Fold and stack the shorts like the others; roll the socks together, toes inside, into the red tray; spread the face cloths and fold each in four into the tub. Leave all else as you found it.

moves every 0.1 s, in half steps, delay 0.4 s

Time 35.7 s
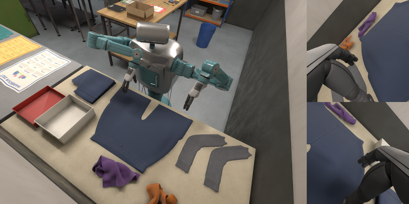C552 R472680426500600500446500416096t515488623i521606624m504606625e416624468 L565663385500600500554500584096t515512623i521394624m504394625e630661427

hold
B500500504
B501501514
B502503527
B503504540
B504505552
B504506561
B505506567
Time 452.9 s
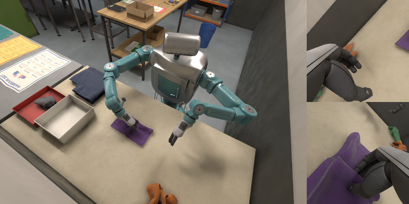C552 R477715366501600499582498442025t515529624i521568625m504571625e439666447 L543686337495600494561508579050t515486624i521421625m504421625e633653359

Rt500499501i500500501m500499501
Rt501509499i500496500m500498500
Rt501519497i499490499m500495499
Rt502526494i499485497m500492498
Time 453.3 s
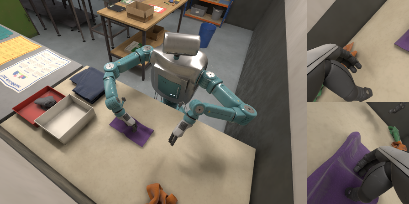C552 R477715366501600499581499442041t515519624i521575625m504575625e439666447 L543686337495600494561508579050t515486624i521421625m504421625e633653359

Rt502522494i499486497m500492498
Ri500490497m500493499
R500506503t500503500i500495499m500496500
R499508501t499498502i500498500m500498501
Rt499496502i500500501
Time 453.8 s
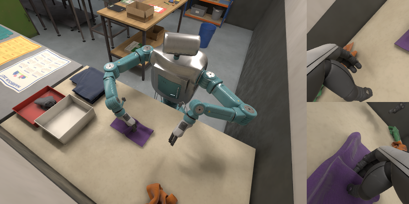C552 R477715366501600499581499442022t516532622i521567624m504571624e439666447 L543686337495600494561508579050t515486624i521421625m504421625e633653359

Rt499496502
Rt499496502
Rt499495502i500502501m500500501
R499510501t499492502i501504501m500501501
Rt499490502i501505501m500502501
R499510501t499490502
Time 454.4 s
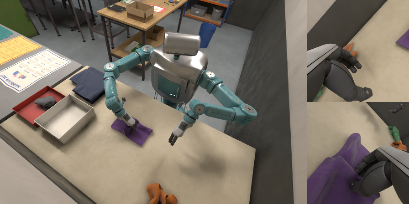C552 R477715366501600499582498442013t517536623i521563624m504566624e439667447 L543686337495600494561508579050t515486624i521421625m504421625e633653359

R499508501t499490501i500505501m500503501
Rt499493501i500502501m500500501
Rt499494501
Rt500503500i500499500
Rt501511498i500495499m500498499
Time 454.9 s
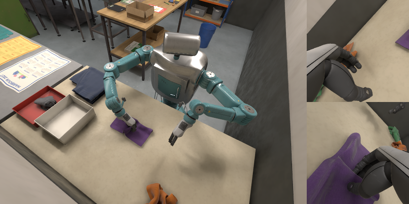C552 R477715366501600499582498442020t516531624i521565625m504566625e439667447 L543686337495600494561508579050t515486624i521421625m504421625e633653359

Rt501518495i500491497m500495498
Rt502522493i499487496m500493497
Rt501518494i499489496m500494498
hold
Ri500491497m500495499
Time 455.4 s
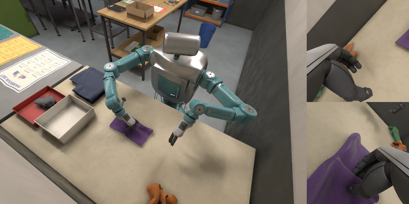C552 R477715366501600499582499442018t516532623i521564625m504566625e439667447 L543686337495600494561508579050t515486624i521421625m504421625e633653359

Rt501515494i500490497m500494499
hold
Rt501516494i500489497
Rm501494498
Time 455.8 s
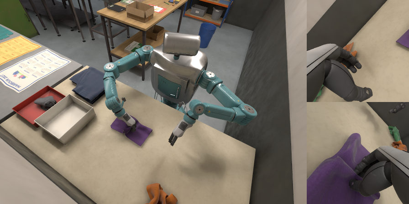C552 R477715366501600499582499442007t517539622i521560624m504563624e439667447 L543686337495600494561508579050t515486624i521421625m504421625e633653359

Rm501493498
Rt501517493i499489496
Rm500493498
hold
Ri500488496
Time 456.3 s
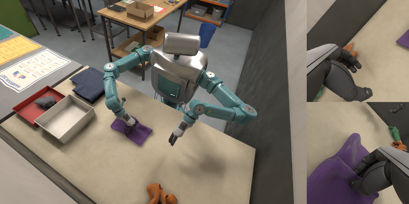C552 R477715366501600499581499442007t517539623i521559624m505562624e439667447 L543686337495600494561508579050t515486624i521421625m504421625e633653359

hold
hold
R500510503t501518493
hold
Rm500493498
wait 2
R499506501
R499504501t501519492
R501496501
R501486501i499488495
R500476500
R500470500501500501500
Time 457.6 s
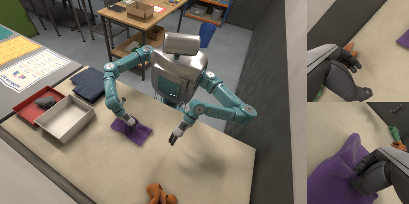C552 R477715366501600499582499442006t517539623i521559624m504560625e439667447 L543686337495600494561508579050t515486624i521421625m504421625e633653359

R500468500
R500466500
R500466500
R500464500
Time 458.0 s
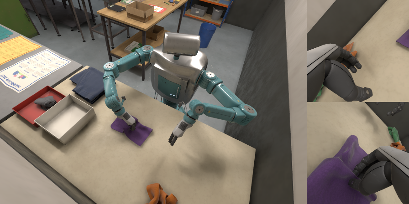C552 R477711366501600500582499442005t517539623i521559624m504560625e439665447 L543686337495600494561508579050t515486624i521421625m504421625e633653359

R499466501
R499466501
R497464500
R499466501501500501500e501476499
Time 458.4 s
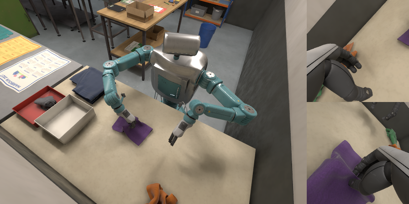C552 R477704366500600500582500442005t517539623i521559624m504560625e439662446 L543686337495600494561508579050t515486624i521421625m504421625e633653359

R500470500e501476499
R500474500
R500482500
R500488500
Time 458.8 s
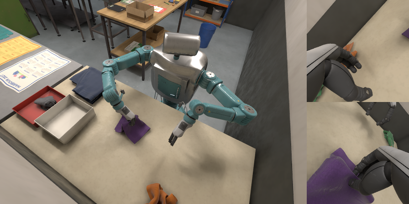C552 R476696367500600500582500442005t517539623i521559624m504560625e438658446 L543686337495600494561508579050t515486624i521421625m504421625e633653359

R500494500
hold
hold
hold
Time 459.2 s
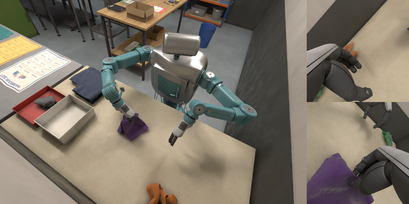C552 R476692367500600501582501442005t517539623i521559624m504560625e439655446 L543686337495600494561508579050t515486624i521421625m504421625e633653359

R500496500
R500492500
R500484500500502500500
R499478501500504500500
R499472501500506500500
R497470500500506500500
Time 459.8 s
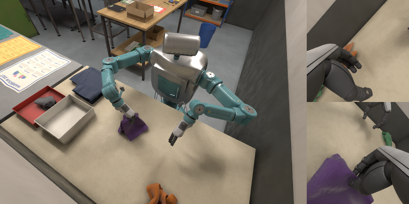C552 R476691367500600501582501442005t517539623i521559624m504560625e439654446 L543686337495600494561508579050t515486624i521421625m504421625e633653359

R499468499500508500500
R500466500499508499500
R500466500499508499500
R499466501500508500500
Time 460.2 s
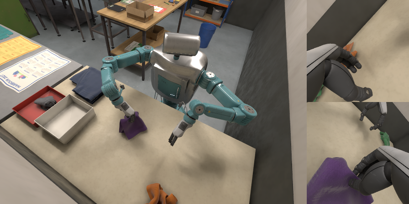C552 R476687367500600501580501440005t517539623i521559624m504560625e439652446 L543686337495600494561508579050t515486624i521421625m504421625e633653359

R497468500500510500500
R497468500500514500500e499476507
R497466500500520500500e498470511
R497468500500524500500i499488496
